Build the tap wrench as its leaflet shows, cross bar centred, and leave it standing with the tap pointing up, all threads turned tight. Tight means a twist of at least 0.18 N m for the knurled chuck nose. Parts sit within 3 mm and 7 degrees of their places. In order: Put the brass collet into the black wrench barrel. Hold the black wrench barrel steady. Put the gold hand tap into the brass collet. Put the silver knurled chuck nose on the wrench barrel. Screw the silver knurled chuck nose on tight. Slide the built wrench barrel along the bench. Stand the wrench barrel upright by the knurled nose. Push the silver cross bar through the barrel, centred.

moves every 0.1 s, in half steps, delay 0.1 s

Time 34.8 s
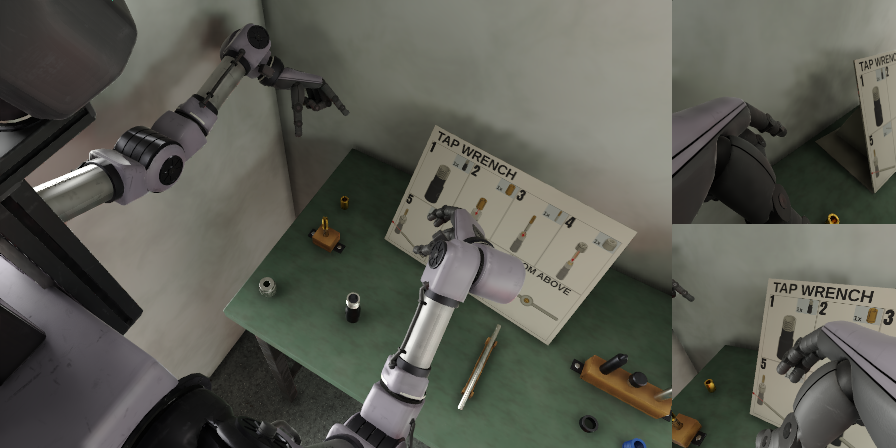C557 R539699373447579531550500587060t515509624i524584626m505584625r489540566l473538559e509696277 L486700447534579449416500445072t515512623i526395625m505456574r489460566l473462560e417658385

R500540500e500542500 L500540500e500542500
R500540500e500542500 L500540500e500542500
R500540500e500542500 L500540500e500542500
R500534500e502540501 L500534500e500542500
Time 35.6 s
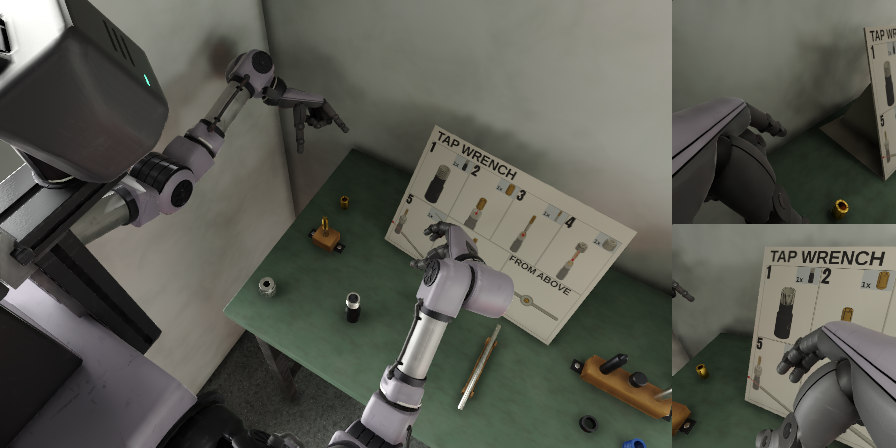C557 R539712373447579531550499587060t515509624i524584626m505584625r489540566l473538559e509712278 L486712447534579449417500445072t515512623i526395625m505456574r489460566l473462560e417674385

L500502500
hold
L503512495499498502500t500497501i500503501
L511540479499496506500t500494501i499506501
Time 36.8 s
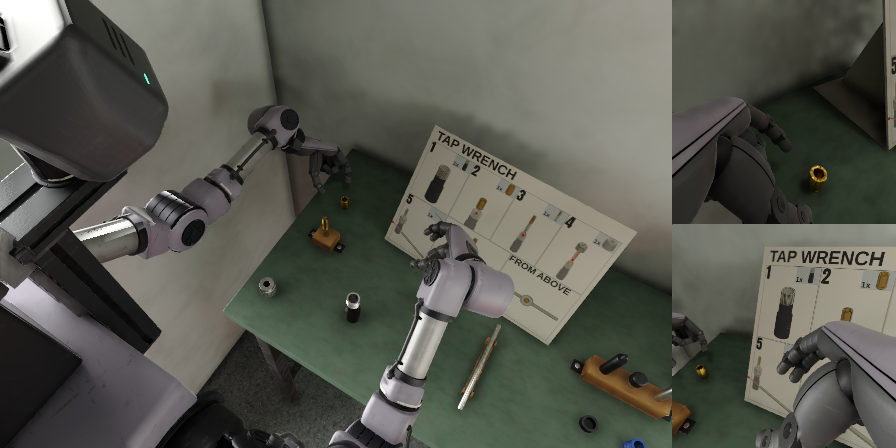C557 R539712373447579531550499587060t515509624i524584626m505584625r489540566l473538559e509711278 L493739432528581449422488438035t515488624i524419626m505456574r489460566l473462560e422687372

Lt499500500i500502500m500500501r500499500l500499500
Lt500499500i500502500m500500501r500500501l500500501
Lt499502500m500500501r500500501l500500501
L504504496t500498500i500504500
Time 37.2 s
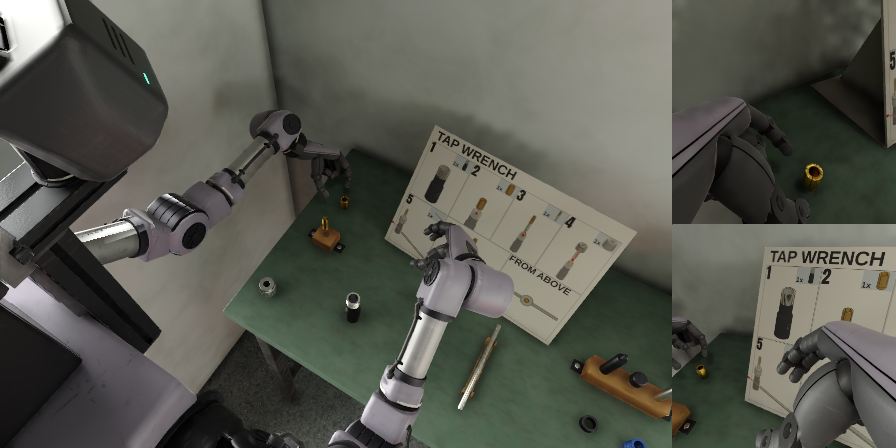C557 R539712373447579531550499587060t515509624i524584626m505584625r489540566l473538559e509711278 L494740431528581449422489438030t515485624i523423626m505456575r489460566l473462560e422687371

L514514485t500496500i500505500
L522520475499498502500t500495500i499505500
L522520475i500505500
L515514483t500496500i500505500
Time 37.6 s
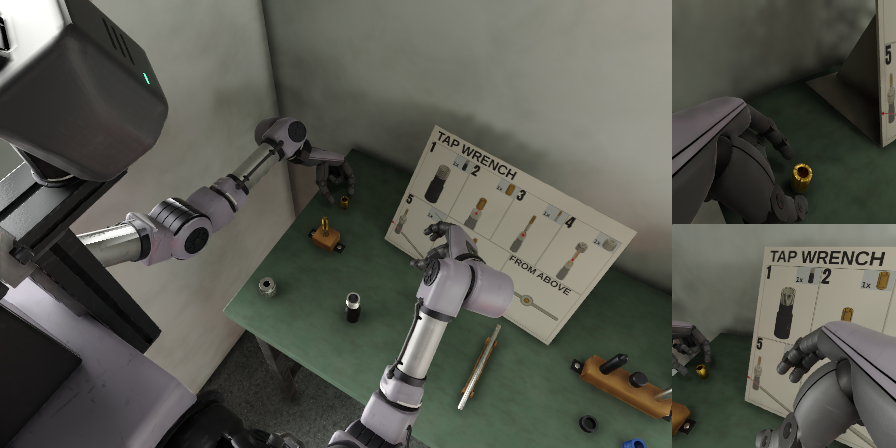C557 R539712373447579531550499587060t515509624i524584626m505584625r489540566l473538559e509711278 L497743428528581449423488438023t515480624i523429626m505456574r489460566l473462560e424688369

L506508492t500496500i500505500
Lt500496500i500505500
Lt500496500i500505500
Lt500496500i500505500
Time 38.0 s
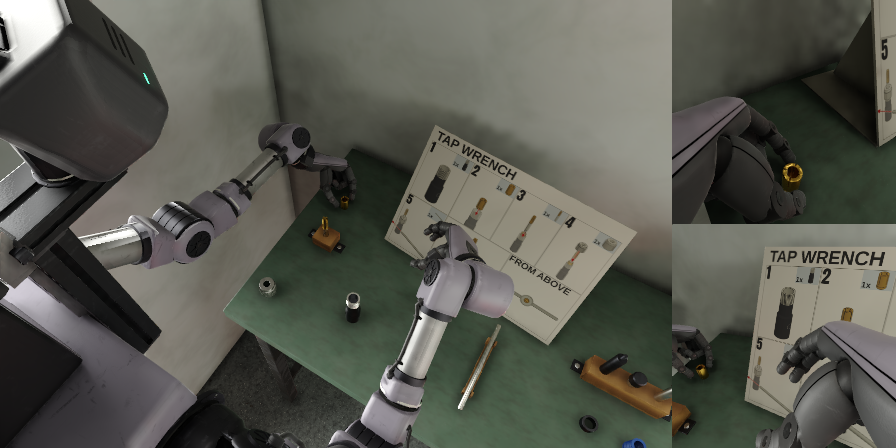C557 R539712373447579531550499587060t515509624i524584626m505584625r489540566l473538559e509711278 L498744426528581449423488438015t515476624i522435626m505456574r489460566l473462560e425689368

Lt500496500i500505500
Lt500496500i500505500
L500500500t500496500i500506500
Lt500499500i500502500
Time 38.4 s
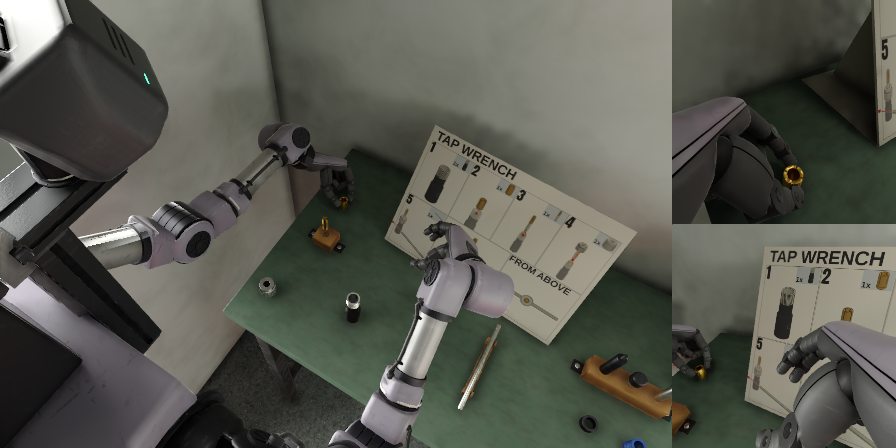C557 R539712373447579531550499587060t515509624i524584626m505584625r489540566l473538559e509711278 L498744426528581449423488438009t515472624i522440626m505456574r489460566l473462560e425689368

Lt501494499i500506498m500500499r500500499l500500499
Lt501489497i499510496m500500497r500500497l500500497
Lt501486496i499513495
Li499512495m500500497r500500497l500500497
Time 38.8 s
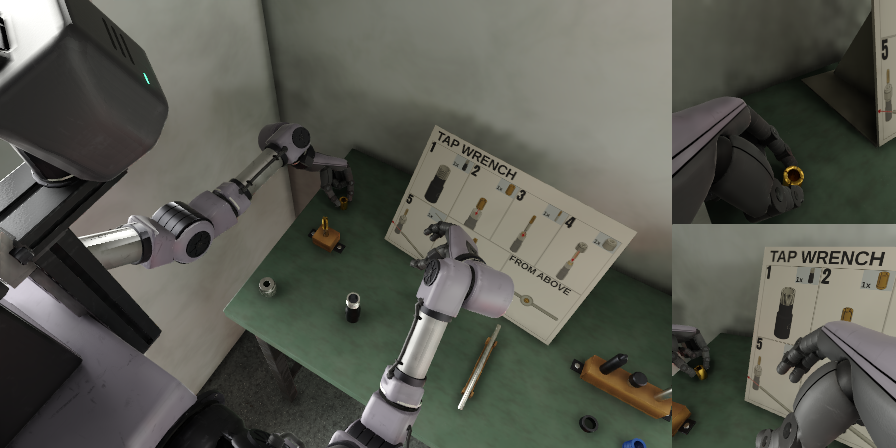C557 R539712373447579531550499587060t515509624i524584626m505584625r489540566l473538559e509711278 L498744426528581449423488438007t514471624i521442626m505456572r489460564l473462558e425689368

L500490500t502486497i499514495m500500497r500500497l500500498
L500468500m500500497l500500498
L497444501502502501500t504486497m500500497r500500497l500500498
L490424506508504502500
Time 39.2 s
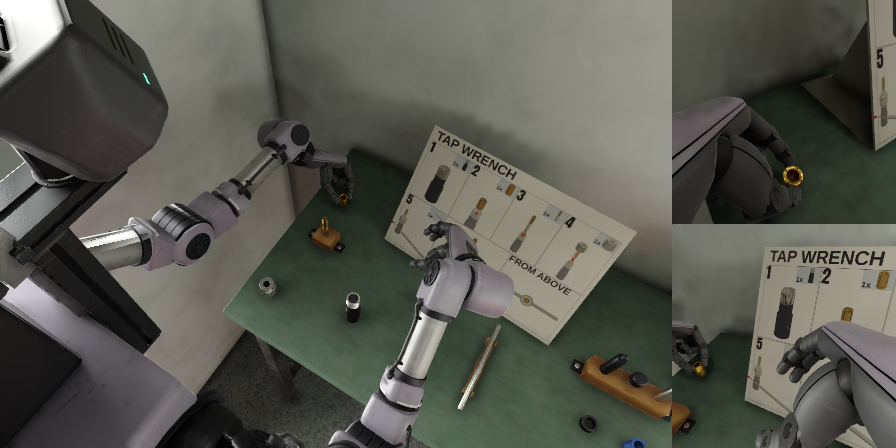C557 R539712373447579531550499587060t515509624i524584626m505584625r489540566l473538559e509711278 L498740426528581449423488438006t513470624i521442626m505456569r489460561l473462555e425690367

L478414512513504502500m500500497r500499497l500499498
L468410515518506505500
L461416519521508506500t504487496m500500497r500499498l500499498
L461416520521510506500
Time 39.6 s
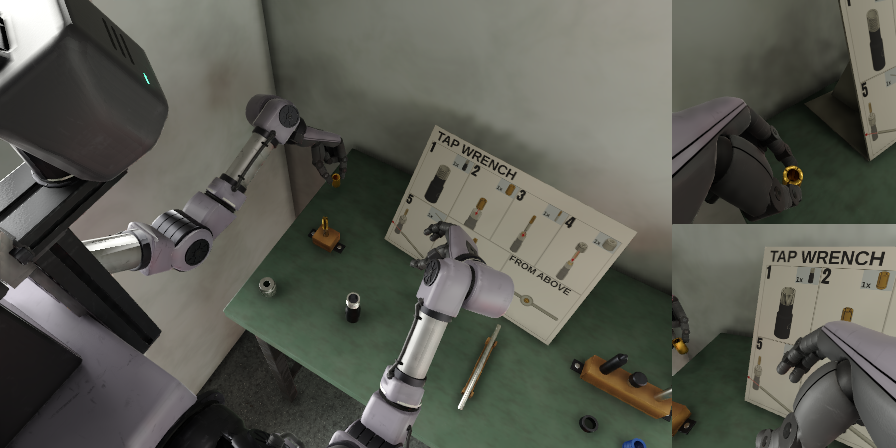C557 R539712373447579531550499587060t515509624i524584626m505584625r489540566l473538559e509711278 L493722429524587458421493439006t513470624i521442626m505456566r488459558l473461553e424692365

L461416520521510506500
L461416520521508506500m500499498r500499499l500499499
L468430515520508505500
L483462507
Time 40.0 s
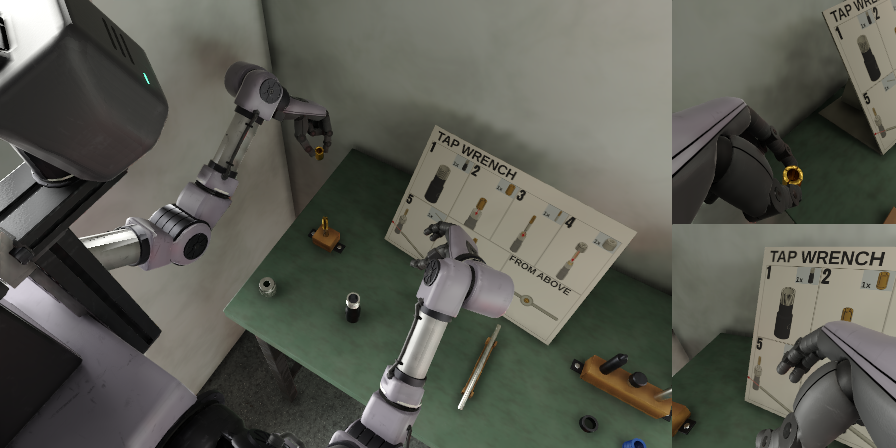C557 R539712373447579531550499587060t515509624i524584626m505584625r489540566l473538559e509711278 L484704434518594472417499444006t514470624i521442626m505456563r488458556l472461552e423690367

hold
hold
hold
B498499499
B489498493
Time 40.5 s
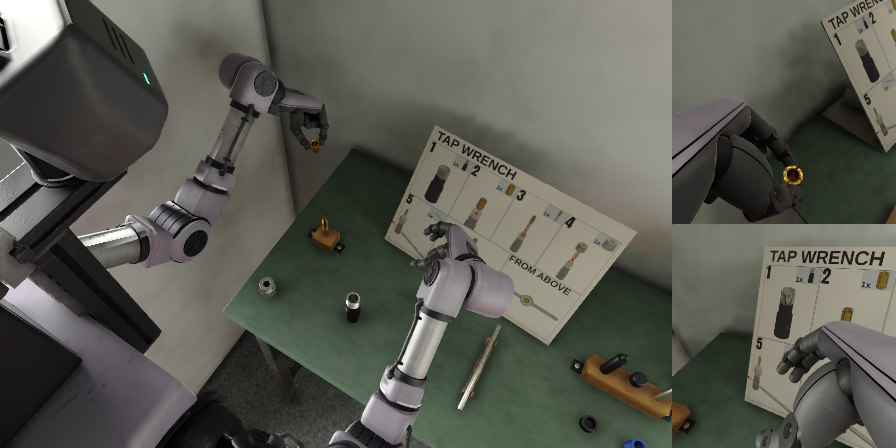C557 R539712373447579531550499587060t515509624i524584626m505584625r489540566l473538559e509711278 L483701434517595474417500445006t514470624i521442626m505455562r488458556l472460551e423689369

B476496484
B463495475
B452493467
Lt505487496i499515494r500499500 B443492462
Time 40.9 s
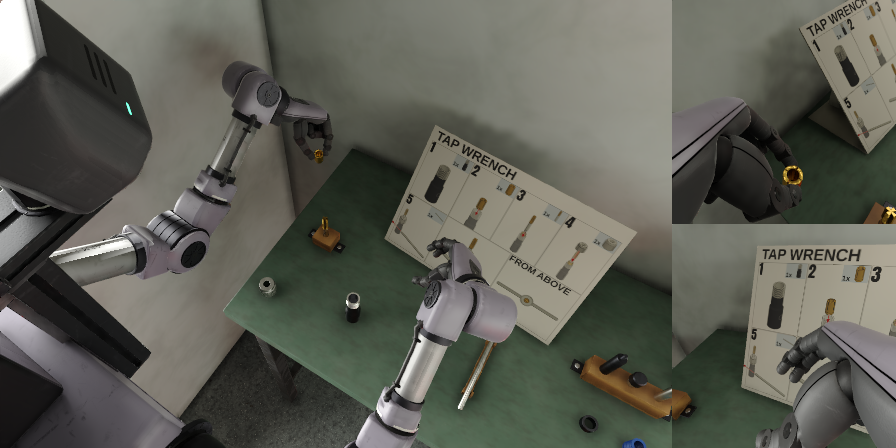C557 R540712360448579533553499585060t515509624i524584626m505585625r489540566l473538559e506711266 L486701423516595473414500449006t514470624i521442626m505455562r488458556l472460551e423689360

B438492459
B438492458
B441492459
B449493465
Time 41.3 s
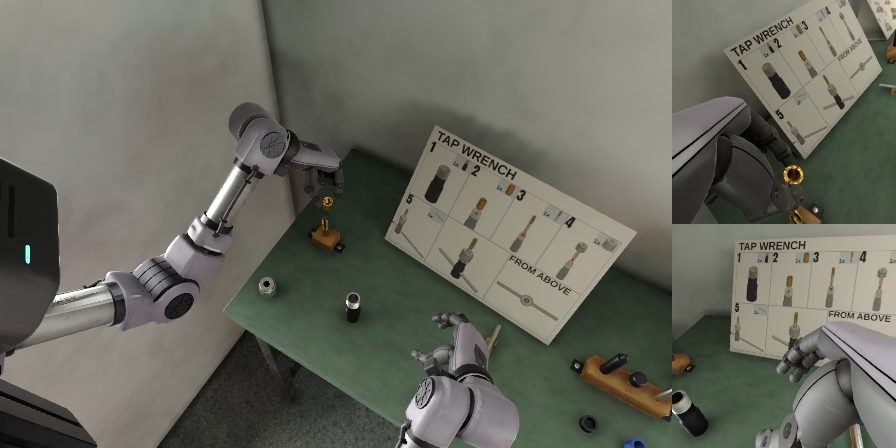C557 R537712322453579539563499578060t515509624i524584626m505584625r489540566l473538559e492711233 L491702391512595471409499459007t515470624i521442626m505455562r488457556l472460551e422689336

B458494471
B469496479
B484498489
hold
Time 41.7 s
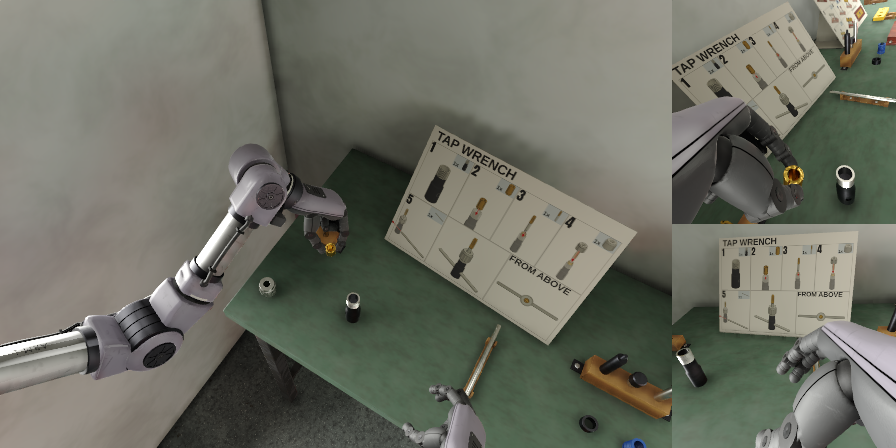C557 R532712294456579543570500572060t515509624i524584626m505584625r489540566l473538559e480712209 L493702367510595470405499467007t515471624i521442626m505455562r488457556l472460551e419689319

hold
hold
hold
hold
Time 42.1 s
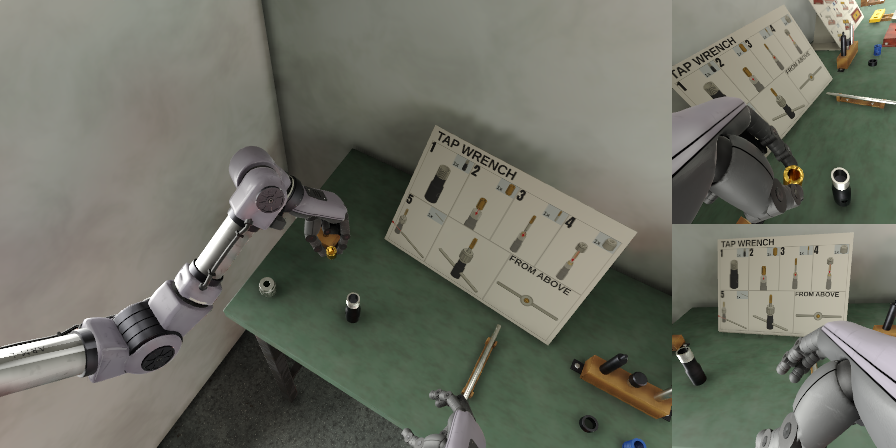C557 R532712293457579544570499571060t515509624i524584626m505585625r489540566l473538559e479711209 L493701367510595470405500468007t515471624i521442626m505455562r488457556l472460551e419689318

hold
hold
R488514537507500508500t500504500i500498499m500497500 L508510502488500501500
R476528571515500514500i500496499m500496500 L514520503477498502500
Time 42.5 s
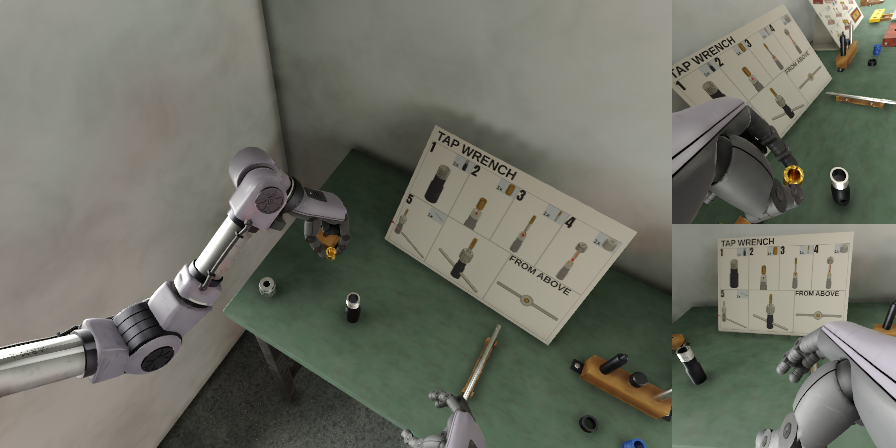C557 R532712293457579544570499571060t515509624i524584626m505584625r489540566l473538559e479711208 L493701366510595470405500468007t515471624i521442626m505455562r488457556l472460551e419689318

R470534590518500518500t500505500i500499500m500498500 L516522508472498502500
R470534590518500518500t501516498i500494500m500493499r500500498l500500498 L518524505470498501500
R472534587518500518500t500503500i500498500m500499500r500500499l500501500 L521526504472498502500
R471536584518500518500t500496500i500499500r500500501l500500501 L518522505475498501500
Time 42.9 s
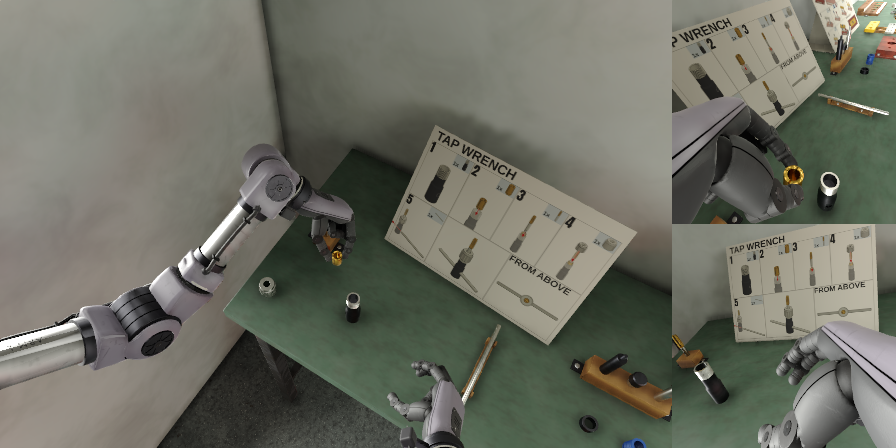C557 R526718310447567552570500571049t515517624i524581625m505580625r489540566l473538559e473712221 L497706366509588453406492468007t515471624i521442626m505455562r488457556l472460551e419685324

R471536588520500519500r500500501l500500501 L512514504484500501500
R470534586518502518500
R471534584518502518500
R471534580516502517500 L498500499501498498500t502487496
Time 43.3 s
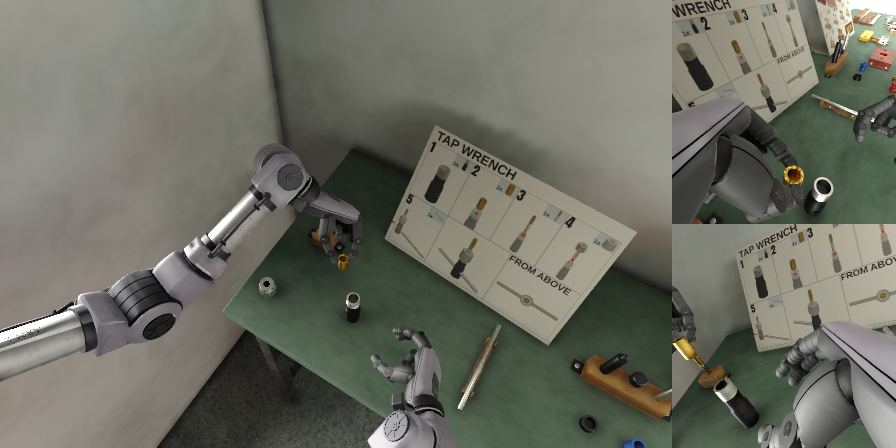C557 R520725329439552560570500572051t515514624i523580625m505580625r489540566l473538559e469709231 L499709367508581442406487469007t515471624i521442626m505455562r488457556l472460551e420680328

R472528564511500510500 L500500500
R472520546504500504500
R481512524502502501500
hold
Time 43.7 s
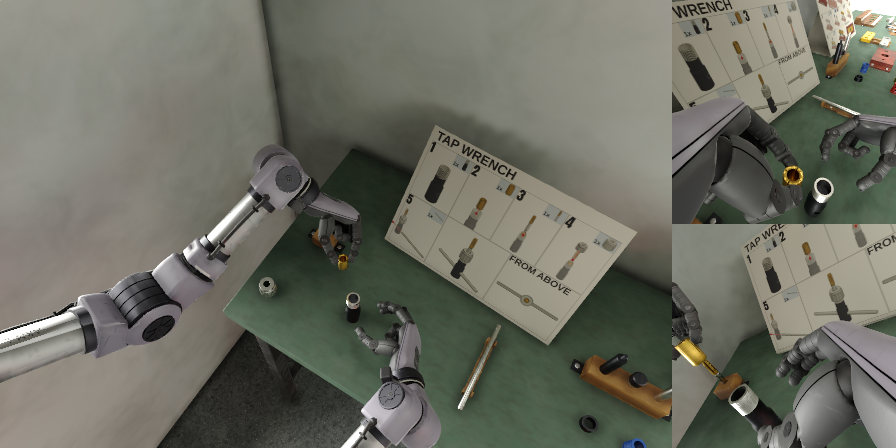C557 R513731343434541563570500572052t515513624i523580625m505580625r489540566l473538559e468706240 L499709367509581443406488468007t514471624i521442626m505455562r488457556l472460551e420681327

hold
R503500499500500500500
hold
hold
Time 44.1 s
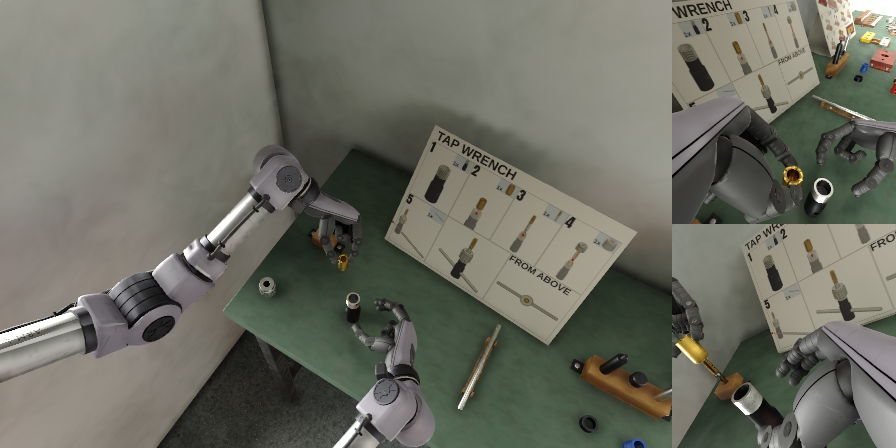C557 R512731344435541564570500571052t515513624i523580625m505580625r489540566l473538559e467706240 L499709366509581443406488468007t514471624i521442626m505455562r488457556l472460551e420681327

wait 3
R502498501
hold
hold
Lt504487497
hold
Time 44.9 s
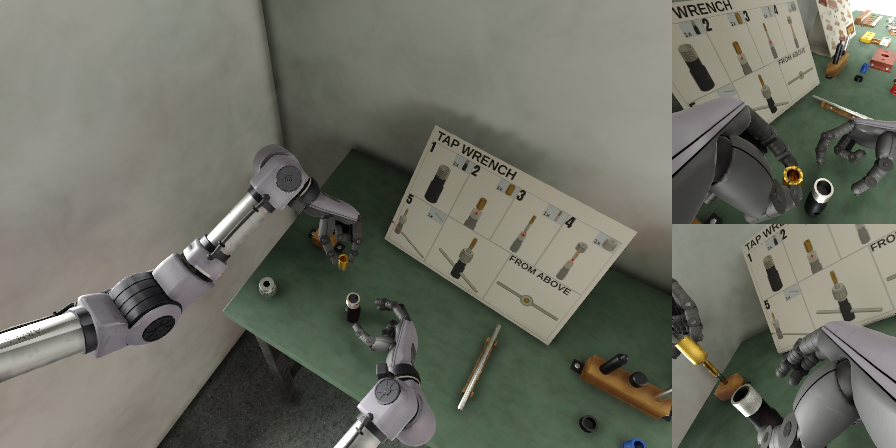C557 R512731344435541564570500571052t515513624i523580625m505580625r489540566l473538559e467706240 L499709367509581443406488468007t514471624i521442626m505455562r488457556l472460551e420681327

R495504506t500504500i500497500m500497500
R483508516t500506500i500495500m500495500
R474512525
R472514529t500504500i500495500m500495500
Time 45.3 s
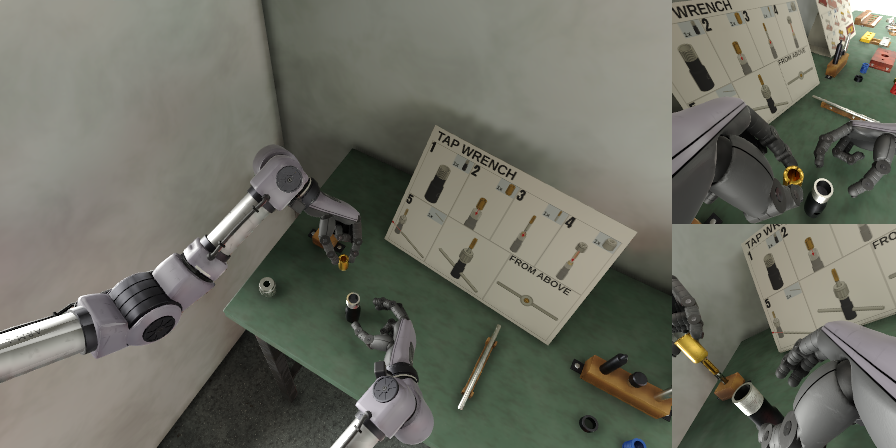C557 R511732346435541564570500571046t515516624i523577625m505578625r489540566l473538559e466705241 L499709366509581443406488468007t515471624i521442626m505455562r488457556l472460551e420681327

R477512524t500503500i500495500m500495500
R480510521t500503500i500495500m500495500
R487508513t500503500i500495500m500495500
Rt500503500i500495500m500495500
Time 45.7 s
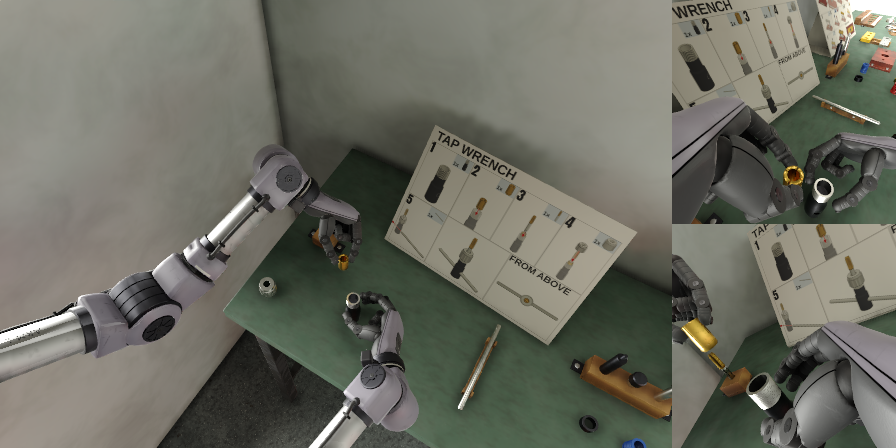C557 R506735351435541564570500571036t515521624i523571625m505571625r489540566l473538559e464704245 L499709367509581443406488468007t515471624i521442626m505455562r488457556l472460551e420681327

Rt500503500i500495500m500495500
Rt500503500i500495500m500495500
Rt500503500i500495500m500501500
Rt500504501i500499500m500501500
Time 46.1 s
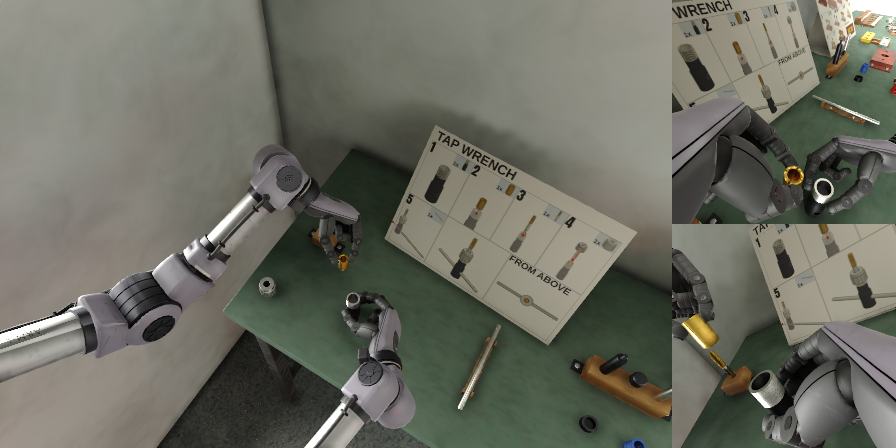C557 R505735352435541564570500571027t515524624i522565625m505566625r489540566l473538559e463704245 L499709367509581443406488468007t515471624i521442626m505455562r488457556l472460551e420681327

R498500499t500503499i500498499m500497499
Rt500507498i500495498m500494498r500500497l500500498
Rt501511497i499492498m500492498
Rm500494498r500500497l500500497
Rt501512497m500494498r500500497
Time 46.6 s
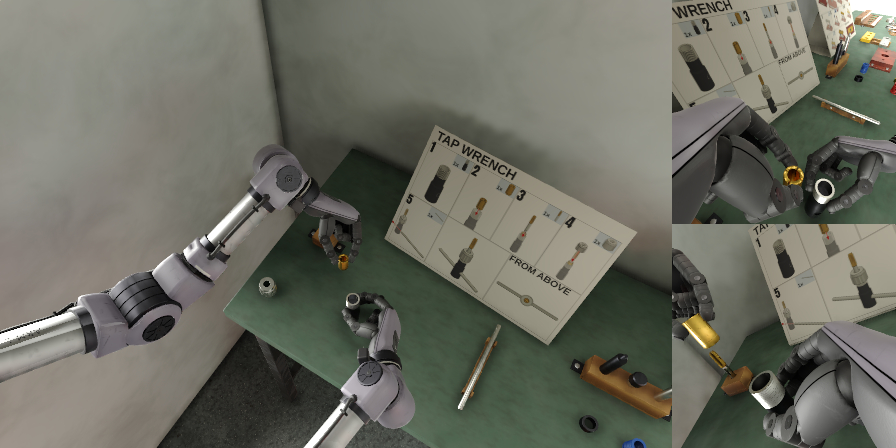C557 R505735352435541564570500571024t515525624i522564625m505565625r489540564l473538558e463704245 L499709367509581443406488468007t515471624i521442626m505455562r488457556l472460551e420681327

Rr500500497l500500498
Rr500500497l500500498
Rr500501497l500500498 L506502483
L515508452
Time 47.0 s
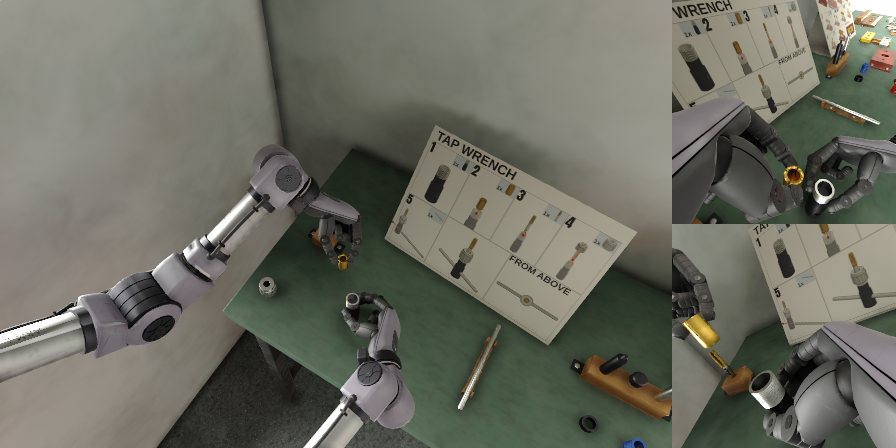C557 R505735352435541564570500571024t515526624i522564625m505565625r489540560l473538555e463704245 L499709367509581443406488468007t515471624i521442626m505455562r488457556l472460551e420681327

R501502498r500501497l500501498 L520516438
R501504498 L519522445
L513526466
R501504498r500501499l500501498 L505532485
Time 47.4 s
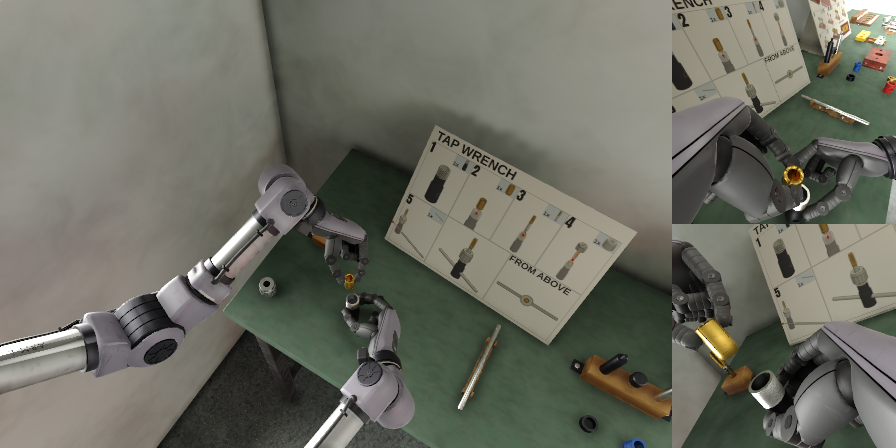C557 R505735352435541564570500571024t515526624i522564625m505565625r488541557l473539553e463704245 L503712356509581443406488468007t515471624i521442626m505455562r488457556l472460551e421686319

R499506497 L500528496
L500514500
hold
hold
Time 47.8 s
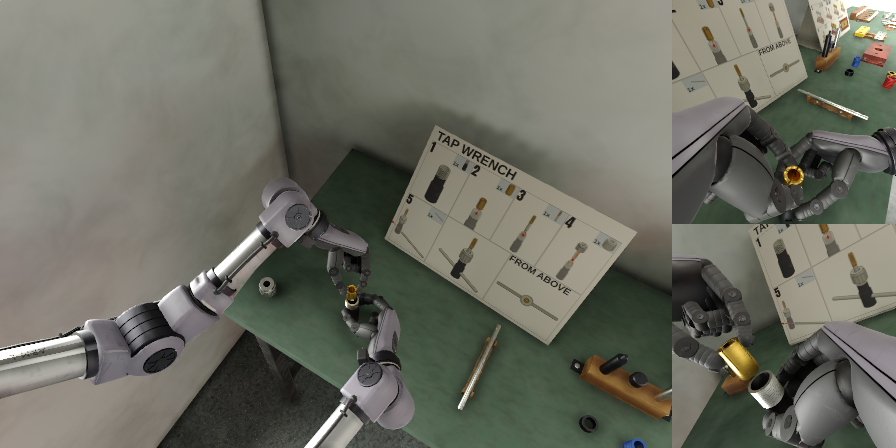C557 R505735351435541564570500571024t516525624i522563625m505565625r488542556l472539551e463704245 L503717354509581443406488468007t515471624i521442626m505455562r488457556l472460551e421688317

hold
hold
L500504500502500501500
L501508498
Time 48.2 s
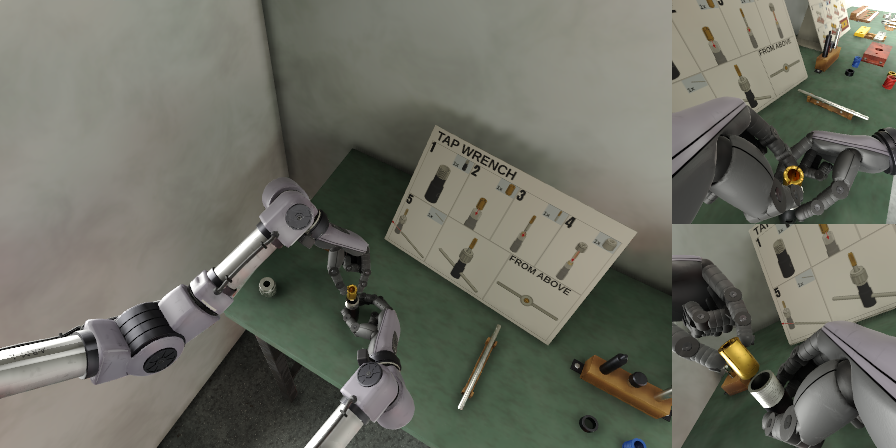C557 R505735351435541564570500571024t516525624i522563625m505565625r488542556l472539551e463704245 L503717354509581443406488468007t515471624i521442626m505455562r488457556l472460551e421688317

L502512496504500502500
L502512496
L501512498502500501500
L501510498502500501500
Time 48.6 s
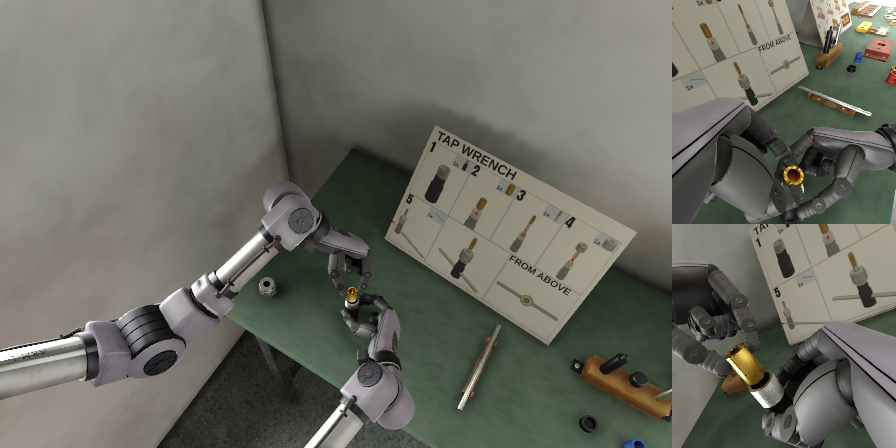C557 R505735351435541564570500571024t516525624i522563625m505564625r488542556l472539551e463704245 L504719354508583444406488468007t515471624i521442626m505455562r488457556l472460551e421688316

Rt498512497m500496499r500501500l500501500 L500510500
L500512500
L500512500
L500512500
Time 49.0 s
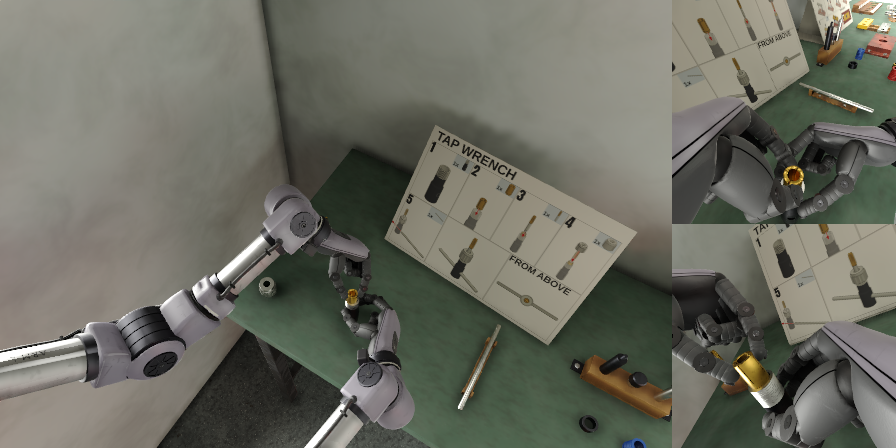C557 R505735351435541564570500571024t516525624i522563625m505565625r488543556l472540551e463704245 L504722354508583445406488468007t515471624i521442626m505455562r488457556l472460551e421689316

L500512500
L500512500
L500510500
R501506498 L500510500
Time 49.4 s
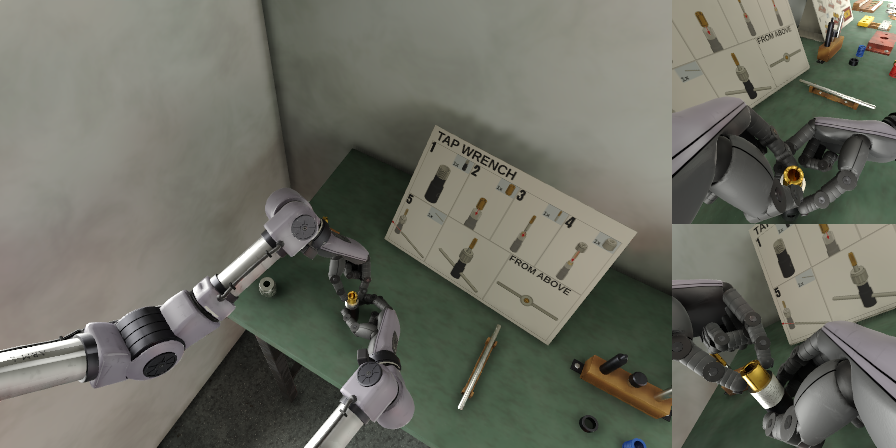C557 R505735352435541564570500571024t515525624i522563625m505565625r488543556l472540551e463704245 L504724354508583445406488468007t515471624i521442626m505455562r488457556l472460551e421689316

hold
hold
Li499513495
Rt500522493i499489496m500490496r500499501 Lt501494499i499506498
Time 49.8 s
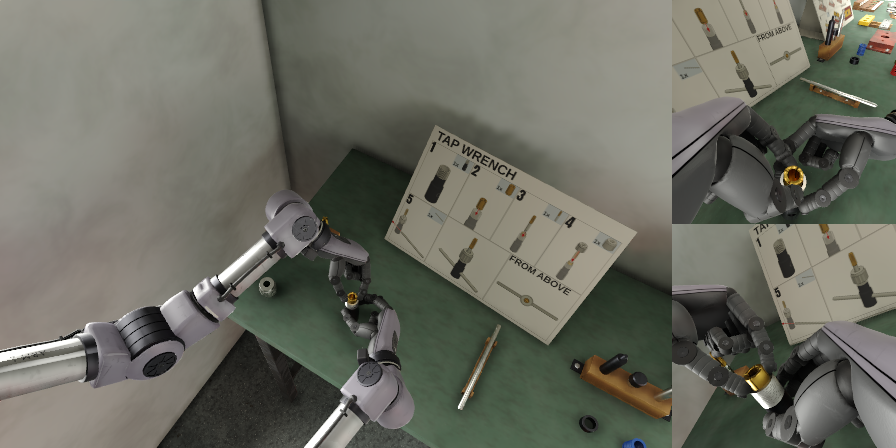C557 R505735352435541564570500571024t515525624i522563625m505565625r488543556l472540551e463704245 L504725354508583445406488468007t515471624i521442626m505455562r488457556l472460551e421689316

Rt502535486i499482493m500484493l500499501 Lt500501500i500501500
Rt503539483i498480492m500482492 L500500500i500499500
Rt503540483i498480492m500481492
R500508496r500501499l500501499 Lt501500500i500499500
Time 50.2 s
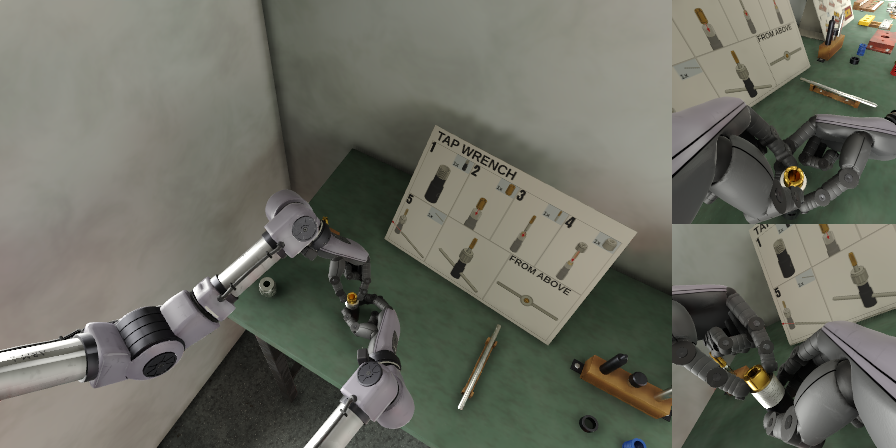C557 R505735352435541564570500571022t515526624i522563625m505564625r488542557l472540552e463704245 L504725354508583445406488468010t515473625i521441626m505455562r488457556l472460551e421689316

R500510496i498479492 L498498504t500501500i500499500
R498512495 L493480523t500505500i500494500m500500501r500501501l500500501
R499514493 L484462546t500508499i501488499m500501506r500502505l500501504
L478454561t500510500i501487500r500503506l500501504
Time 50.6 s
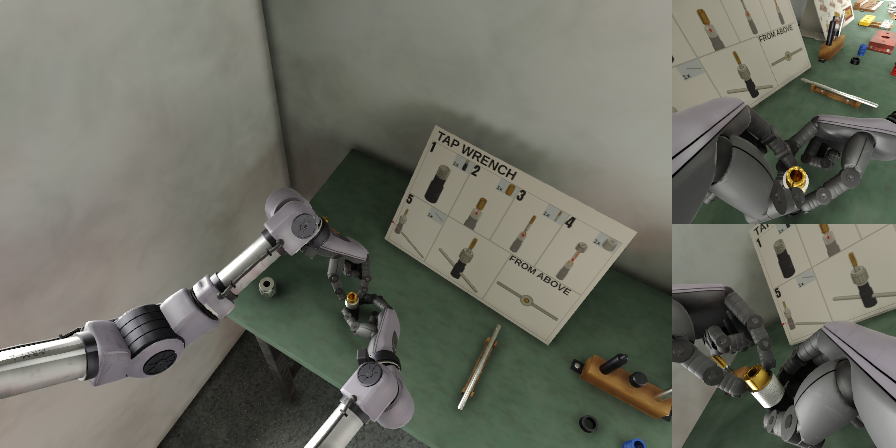C557 R505735352435540564570499571022t515527624i522563625m505564625r488543556l472540551e463704245 L503724356508583445406488468012t515475625i522439626m505455563r488457556l472460551e421688317

R497516492 L480458557t500510500i501488500m500500506r500502506l500501505
R497518492 L487472534t500508500i501492500m500500506r500501505l500501504
R497520492 L495488511t500504500m500500505l500501503
L497502496t500501500r500500502l500501502
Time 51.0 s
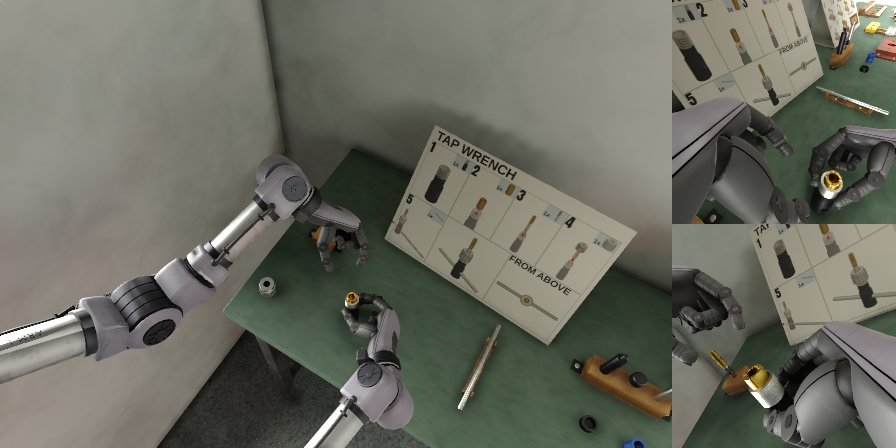C557 R505735352435540565570499571022t515527624i522563625m505564625r488543556l472541551e463704245 L500715367508583445406488468031t515486624i523423626m505456570r489460564l473462557e420682326

Rt504539482m500480490 Lt500498500m500500502r500500501
Lt500498500
hold
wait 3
L498504495
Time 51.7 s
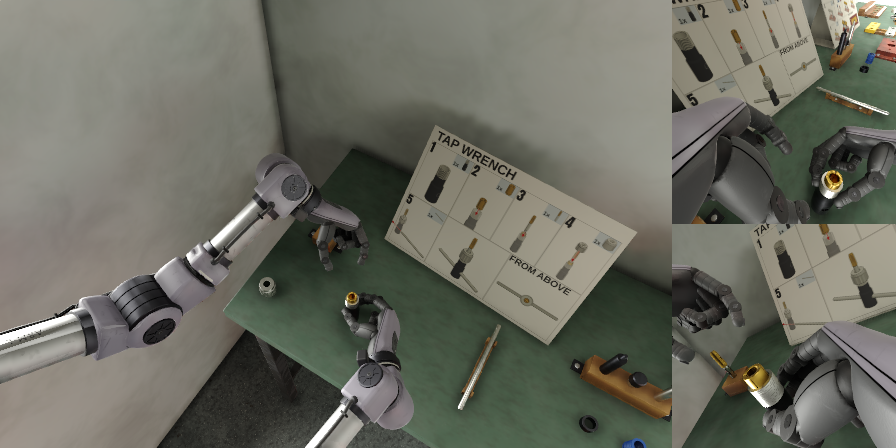C557 R505735352435540565570499571022t516527624i522563625m505564625r488543556l472541551e463704245 L499715367508583445406488468032t515486624i523422626m505456574r489460566l473463559e420682326

hold
hold
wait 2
Lt500503501i500496501m500500504
Lt500511501i501488501m500495522
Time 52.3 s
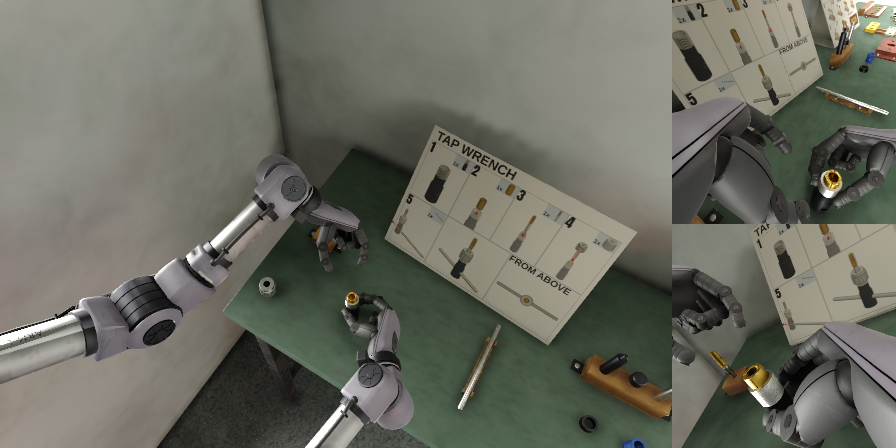C557 R505735352435540565570499571022t516527624i522563625m505564625r488543556l472540551e463704245 L499716367508583445406488468032t515486624i523422626m505456575r489460566l473463559e419682326

Lt500519500i502479500m500472544
Lt500522498i502479498m500446543
Li501488499m500449526
Li501494498m500464506
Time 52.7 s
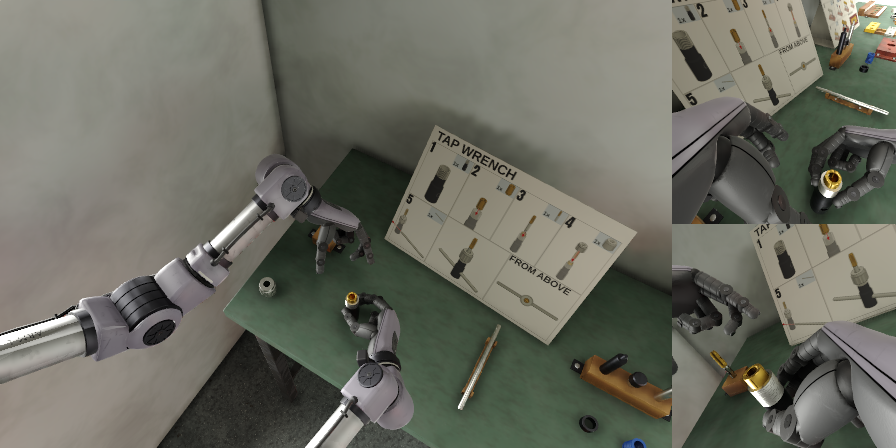C557 R505735352435540565570499571022t516527624i522563625m505564625r488543556l472540551e463704245 L499716367508583445406488468084t515508624i526398625m505418623r489460566l473463559e419682326

Lm500484500
hold
hold
L479508537502486496500t500494501i500499500m500503500
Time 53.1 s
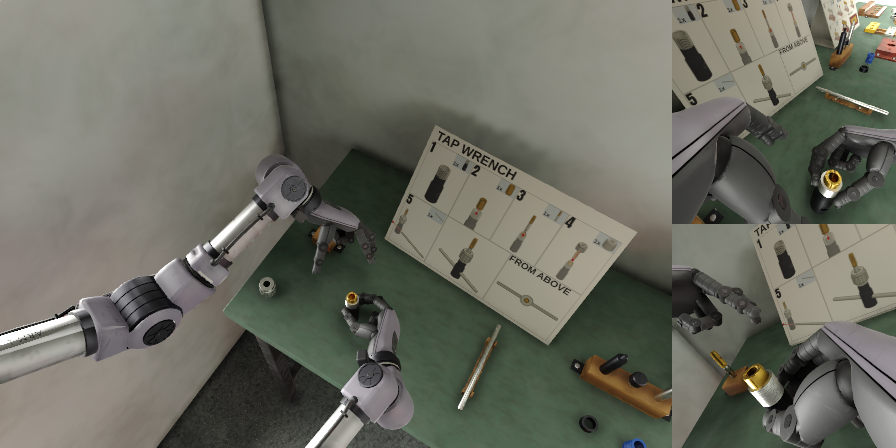C557 R505735352435540565570499571022t516527624i522563625m505564625r488543556l472541551e463704245 L499715367508583445406488468096t515512623i525399626m505394625r489460566l473463559e419682326

L458514575501472494500t500491501i500503500m500507500
L445518596502466492500t500489501i499506500m500510500
L450516589502466492500t500489500i499509499m500511500
L450518589502466492500t500489500i499509499m500511500
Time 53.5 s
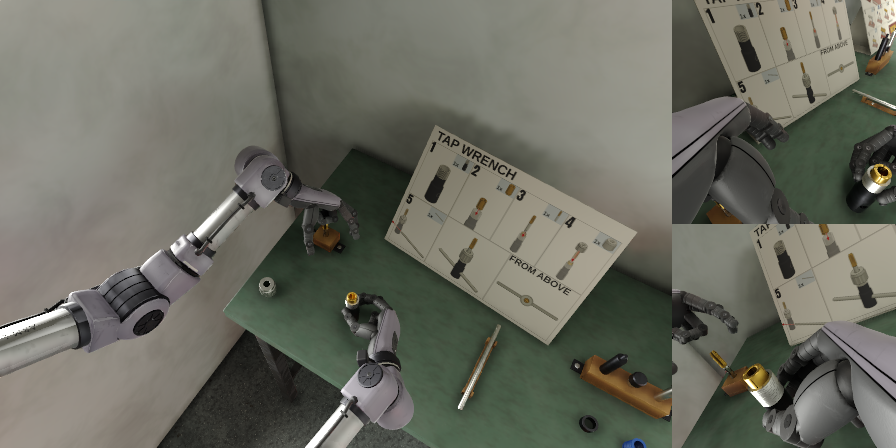C557 R505735352435540565570499571022t516527624i522563625m505564625r488543556l472541551e463704245 L492718383522583449414493450083t515501624i525404626m505402625r489460566l473463559e412685331

L451518587504466493500t500489500i499509500m500511500
L452518586504468493500t500489500i499510500m500511500
Rt502539482m500481491 L458520579504468493500t500489500i499510500m500511500
L479520546503478495500t500491500i499511500m500511500
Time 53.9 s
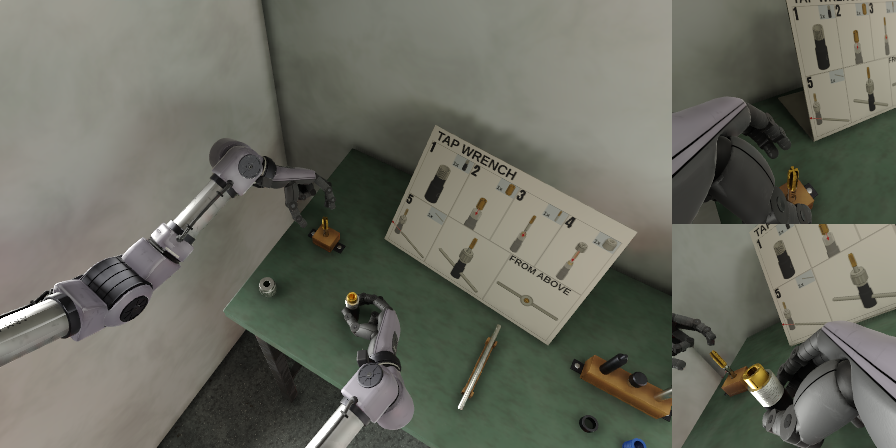C557 R505735352435540565570499571022t516527624i522563625m505564625r488543556l472541551e463704245 L482721402538582458428498431056t515487624i524417626m505417625r489460566l473463559e403686337

L503522508502490496500t500498500i500505500m500505500
L511518492501496498500t500498500i500504500m500504500
L504506493500498500500t501492499i500505499m500504499
Lt501500500i500502500m500501500
